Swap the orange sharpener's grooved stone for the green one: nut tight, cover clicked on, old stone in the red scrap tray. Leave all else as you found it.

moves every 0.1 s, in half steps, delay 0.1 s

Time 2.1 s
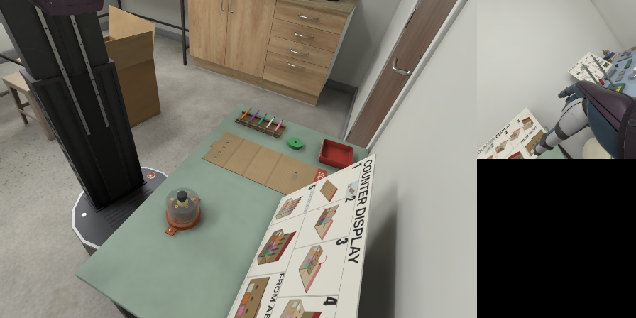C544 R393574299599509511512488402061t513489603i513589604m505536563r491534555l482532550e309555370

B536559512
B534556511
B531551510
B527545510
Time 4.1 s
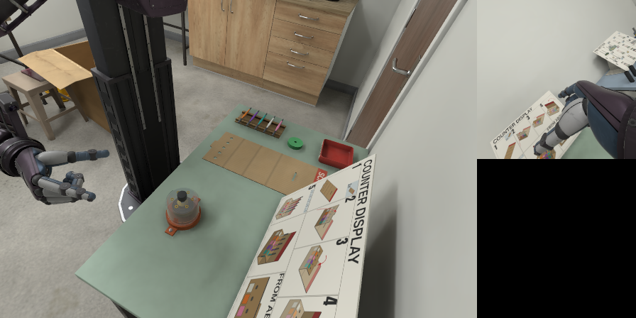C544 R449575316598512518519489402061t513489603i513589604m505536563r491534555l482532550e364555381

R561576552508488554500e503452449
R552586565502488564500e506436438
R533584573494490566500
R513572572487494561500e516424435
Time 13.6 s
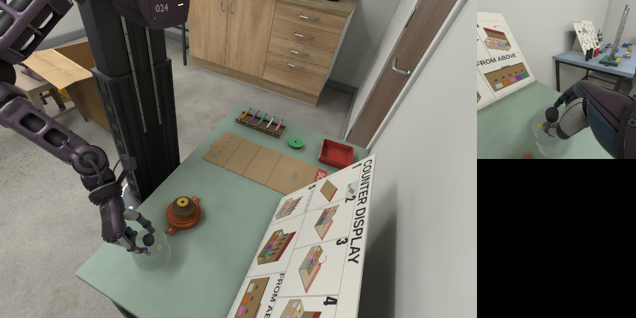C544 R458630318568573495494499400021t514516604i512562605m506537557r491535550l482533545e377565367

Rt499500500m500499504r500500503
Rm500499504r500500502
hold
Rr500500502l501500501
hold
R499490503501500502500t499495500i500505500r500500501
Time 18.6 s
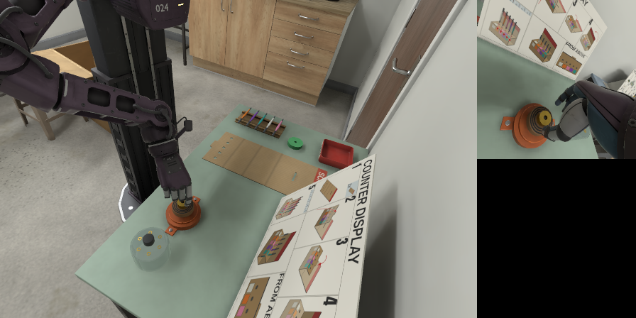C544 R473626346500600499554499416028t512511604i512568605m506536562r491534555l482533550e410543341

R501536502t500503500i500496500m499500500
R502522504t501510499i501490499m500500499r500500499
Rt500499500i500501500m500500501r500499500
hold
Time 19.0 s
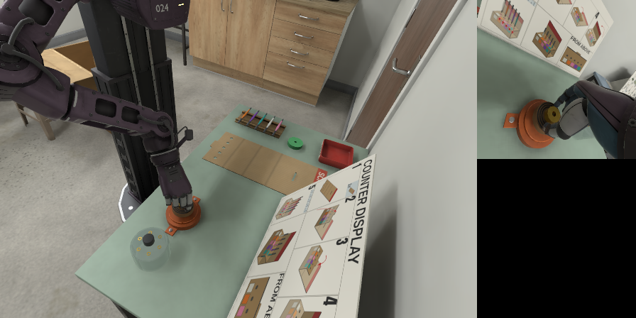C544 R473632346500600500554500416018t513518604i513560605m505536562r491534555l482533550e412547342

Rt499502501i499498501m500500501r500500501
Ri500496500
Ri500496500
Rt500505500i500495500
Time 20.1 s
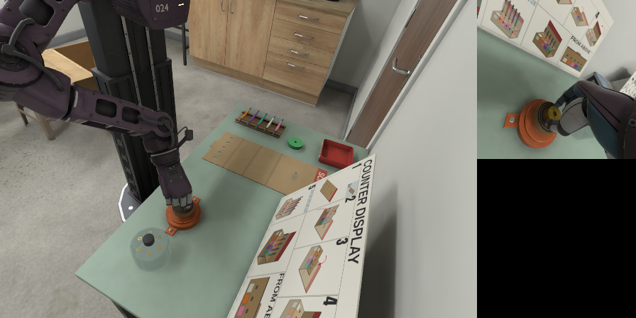C544 R473633346500600500554499416011t512523604i513556605m505536561r491534554l482533549e412547342

R501498502500488500500m500500497r500500498l501500498
R501498502500476500500r500500498
R498498501500462500500m500500497r500500498l500500498
R500498500500452500500
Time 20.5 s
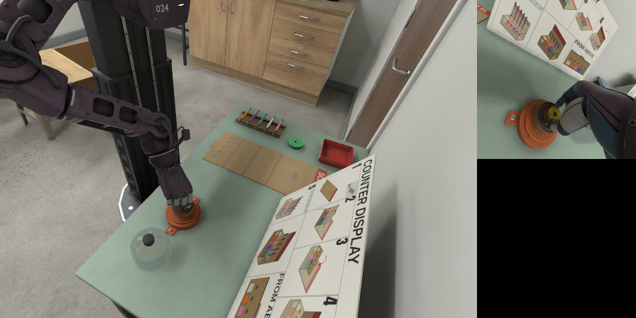C544 R473633346500600500563500422010t513524605i512556605m505536557r492534552l483533546e411546341

R501498502500442500500t502526489m500500497r500500498l500500498
R501498502500432500500e484472495
R501498502500420500500
R501498502500412500500m500501499r500501498l500501499
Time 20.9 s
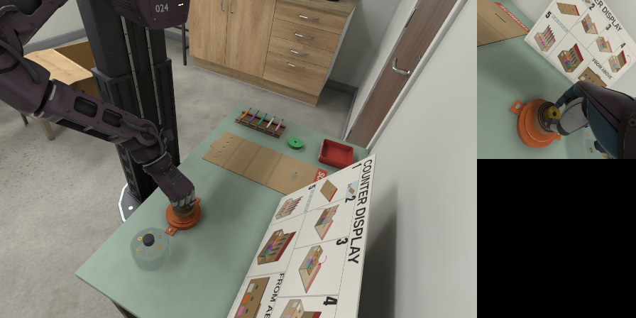C544 R473633346500600500589500454010t514524604i512556605m506536554r492534550l482533544e407542341

R501498502500408500500
R503498501500406500500
R503498501502406499500
R501498502502412499500
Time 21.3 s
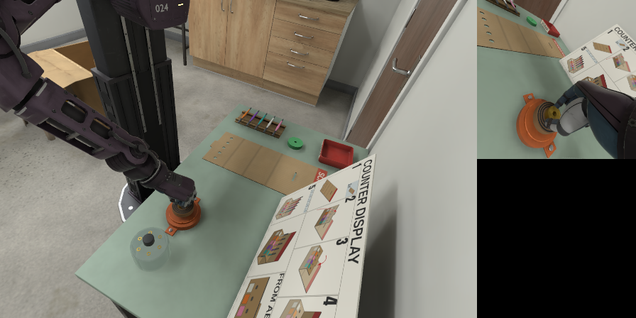C544 R473633346500600499600500507010t514524604i512556605m506537553r492534548l482534544e410536339

R501498502501442502500e532498497
hold
Rt500526490m500501499r500501499l500501499
hold
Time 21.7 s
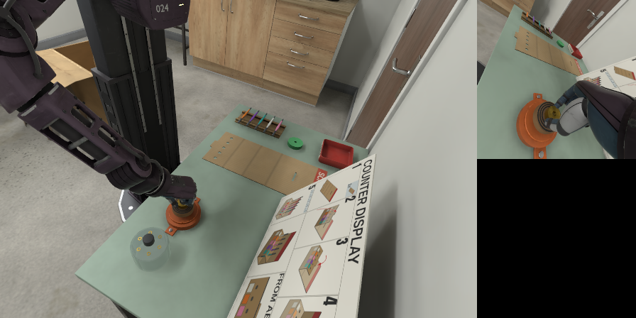C544 R473633345500600500588500547010t514524604i512556605m506537553r492534548l482534544e416534338

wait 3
R502496504
hold
hold
R504496503499480498500t499524491i504476491r500501500
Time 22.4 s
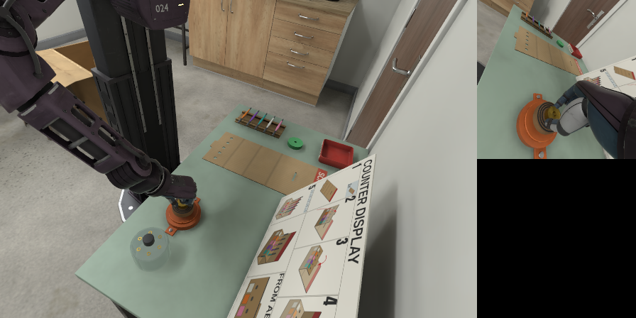C544 R473632346500600500589500546011t513523604i512556605m506538552r492535547l482535543e416534338

R504496503499456498500t499522492i504479492e508514503
R504498503500426500500t499520493i501481493e521528505
R501498502501406502500t503519494i497485494
R501498502500394500500t504519494i499485495
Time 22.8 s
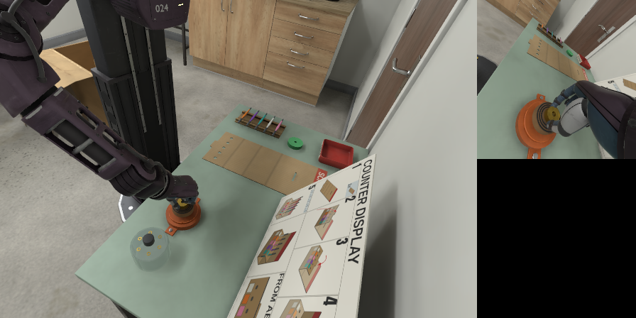C544 R473632346501600500574499568011t509523604i516555605m506538552r492536547l482535543e418537339

R503498501500390500500t503518494i503485495
R503498501500388500500t501517495e576524517
R503496501498388501500i503485495
R501498502498388501500i502486495
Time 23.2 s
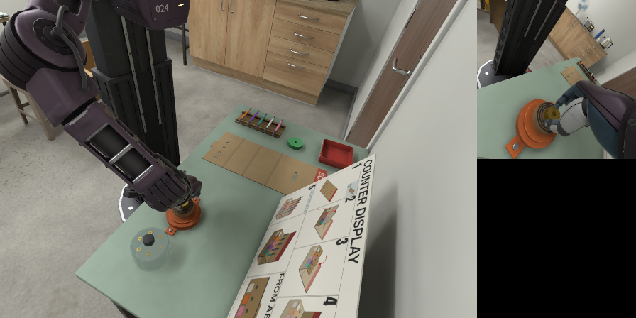C544 R473632345501600501510499600012t514523604i513556605m506538552r492536547l482535543e432541340

R501498502498394501500t499512497i501489497
R501498502501434502500t500504499i500496499
R501498502501484502500t500499500i500501500
R501498502500542500500t500496500i500503500
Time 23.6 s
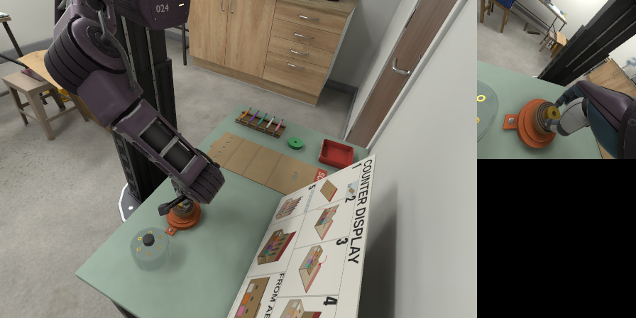C544 R473632345500600501448499585012t514523604i513557605m506538552r492536547l482535543e444543344

R499498503498582501500t500494500i501504500
R499498503498606501500t499493500i500505500m500499504r500500501l501498502e426490480
R499498503500612500500t499495500i499505500m500499505r500498505l500499502
R499498503499614498500t499498500i499502500m500498507r500499504l500498505
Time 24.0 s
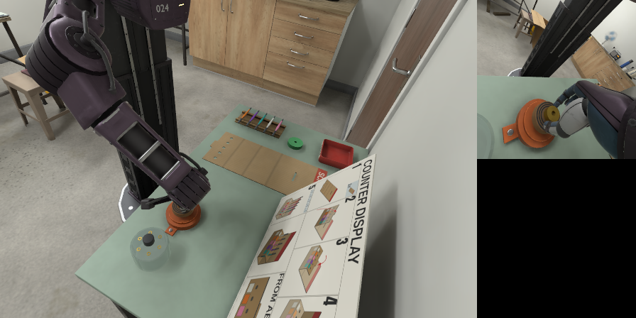C544 R473632345500600500489500599020t514517604i514561605m506538553r492536547l482535543e436543342

R499498503499614498500m500499506r500497504l500499503
R499498503499614498500r500498503
R499498503502614499500m500500503r500499503l500500501
R499498503502612499500r500500502l500500501
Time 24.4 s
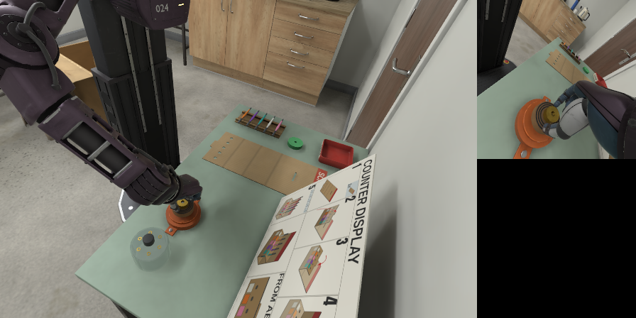C544 R473632345500600500561500579022t513515604i513563605m506536561r492533552l482533547e419540339

R499498503499612498500r500501502l501500503
R501498502499614498500
R502498504499614498500e495490498
R501500502499612498500e479522507
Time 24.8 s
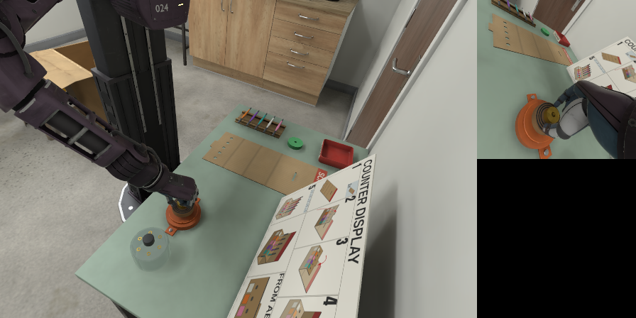C544 R473632345501600500599499515022t513515604i513563605m506536562r492534555l482533549e412534338

R495502503499612503500e471546513
R495500503499610503500
R497500504501612502500
R502500504500612500500
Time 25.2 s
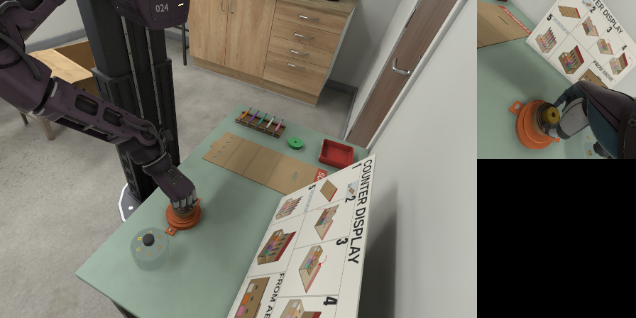C544 R473632345500600500582500443022t513515604i513563605m506536562r492534555l483533550e409541340

R504500503498610501500e561540509
R502502504498602501500e580524506
R505502504498592501500e621480498
R504500503498592501500t500505500i500495500e645450501
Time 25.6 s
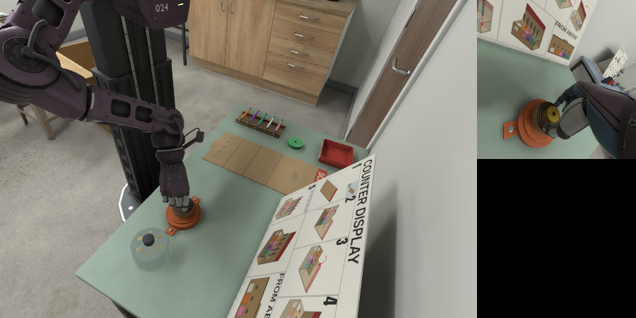C544 R473632346500600500522500402022t513515604i513563605m506536562r492534555l483533550e420548342

R504496495496600502500e641444510
R504496498499596503500t500505500i500495500e600468518
R503496501501570502500t500504500i500495500e555486514
R501498502500538500500t500504500i500495500
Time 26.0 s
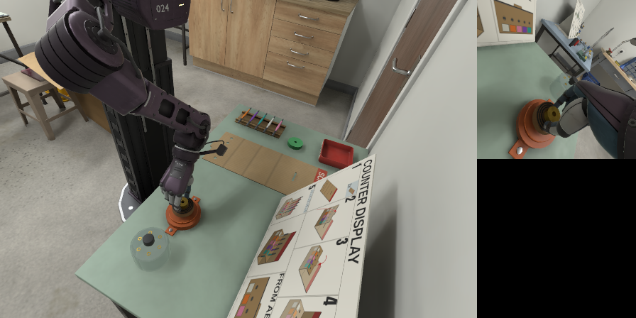C544 R473632345500600499460500408015t513520605i513559605m506536562r492534555l483533550e444540343

R501498502500508500500t500502499i500497499
R502500504500474500500t501508498i501492498m500500499r500500499l500500499e501490497
R502500504500428500500t502514496i502487496m500500497r500500497l500500498
R499498503500394500500t502515496i502486496e445494481
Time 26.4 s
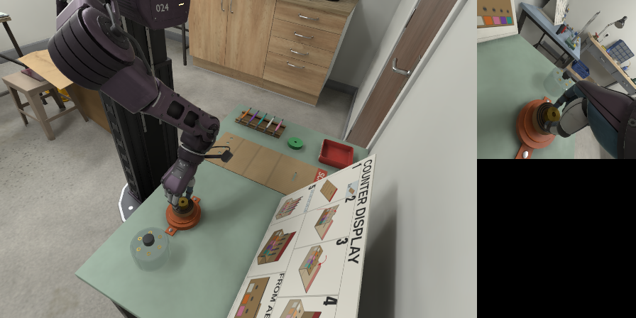C544 R473632345500600500450500413014t512520604i513557605m506536562r492534555l483533550e447539344

R497498504500380500500t501515496i502486496m500500497l500500498e401508475
R499498503500378500500m500500497r500500498l500500498e372520479
R499498503499378498500r500500498e365514487
R501498502499378498500m500500497r500500498l500500498e365506496
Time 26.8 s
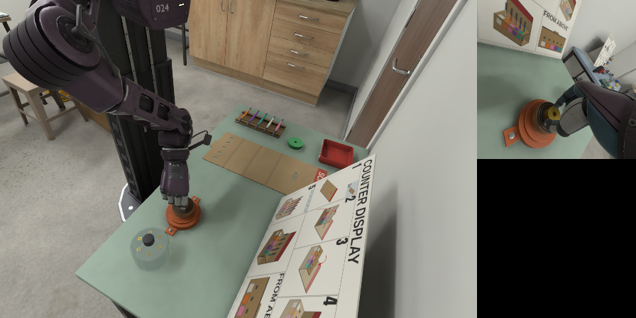C544 R473632346499600500523500403011t514522604i513556605m506536558r492534552l482533547e432540340

R501498502499376498500e378500505
R500498500499376498500m500500497r500500498l500501498
R500498500501376497500
R502498499502376499500
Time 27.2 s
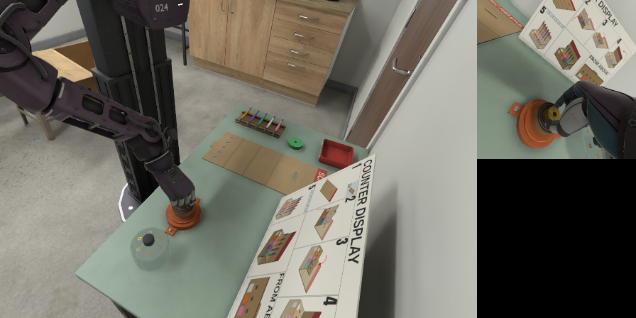C544 R473632346500600499587500451011t514522604i513556605m506536555r492534550l482533545e410540340

R502496499502374499500t499514496m500501499r499501498l500501498
R502496499502376499500
R503496501500376500500e548508497
R503498501500376500500
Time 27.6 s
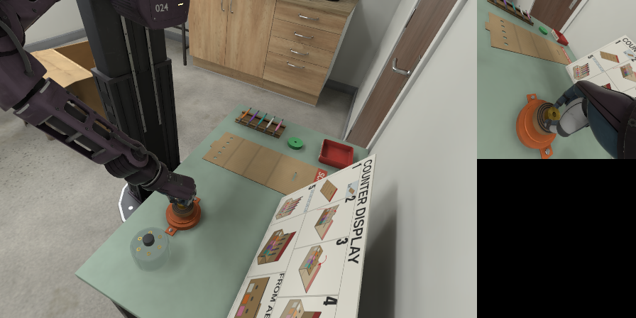C544 R473632346501600500595499531012t514522604i513556605m506537553r492534548l482535543e413534338

R502498499500376500500m500501499r500501499e562536506
R503498501501378502500
R503498501499378503500
R503498501498378501500
